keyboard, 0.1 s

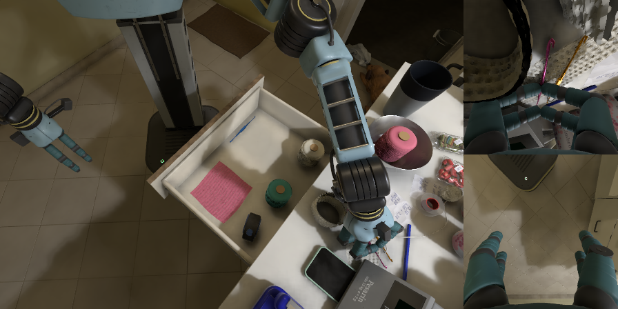R -448 575 303, 0 100 0, 76 0 -65, 112, tips 19 -66 131, 19 66 131, -19 66 131, -19 -66 131. L 296 574 63, 39 85 -36, 85 -19 49, 0, tips 19 8 109, 19 -8 109, -19 -7 108, -19 7 108. Camera 726, -1 90 44, 100 1 0

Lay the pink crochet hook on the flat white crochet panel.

L> r1 z11 thumb 0 1 0 index 0 -2 1 middle 0 -1 0 ring 0 1 0
